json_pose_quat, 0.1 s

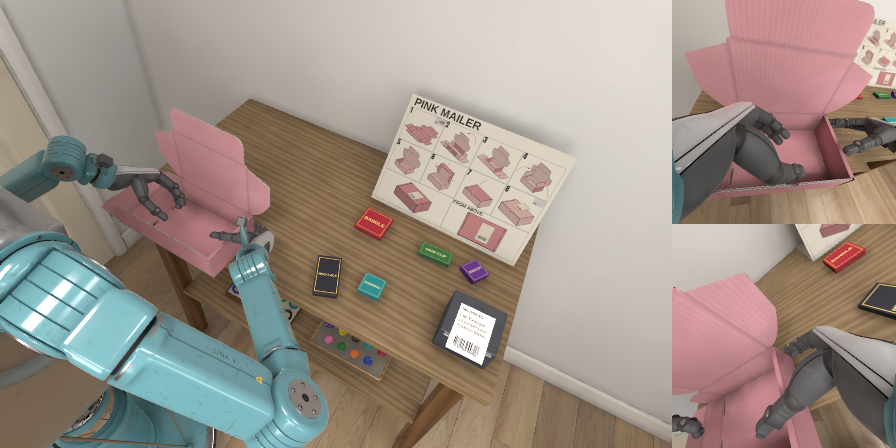R 442 -147 84, 21 91 -35, 79 -37 -49, 96, tips 9 -16 121, 21 104 125, 4 107 125. L 390 -5 128, -7 -74 -67, -95 -14 26, 46, tips 16 -17 124, 21 -78 126, 4 -79 125. Base. Camera -13 -574 841, 60 24 -76, 46 -88 8
{"right": {"position": [0.442, -0.147, 0.084], "rotation": [0.463, -0.757, -0.319, -0.333], "gripper": 0.096, "thumb": [0.009, -0.016, 0.121], "index": [0.021, 0.104, 0.125], "middle": [0.004, 0.107, 0.125]}, "left": {"position": [0.390, -0.005, 0.128], "rotation": [0.345, 0.726, -0.556, 0.213], "gripper": 0.046, "thumb": [0.016, -0.017, 0.124], "index": [0.021, -0.078, 0.126], "middle": [0.004, -0.079, 0.125]}, "base": [0.000, 0.000, 0.000]}

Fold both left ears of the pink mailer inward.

{"right": {"position": [0.436, -0.150, 0.092], "rotation": [0.424, -0.746, -0.393, -0.330], "thumb": [0.015, -0.012, 0.123], "index": [0.021, 0.106, 0.125]}, "left": {"position": [0.406, 0.042, 0.130], "rotation": [0.390, 0.725, -0.536, 0.188], "gripper": 0.068, "thumb": [0.015, -0.002, 0.124], "index": [0.021, -0.091, 0.126], "middle": [0.004, -0.092, 0.125]}}
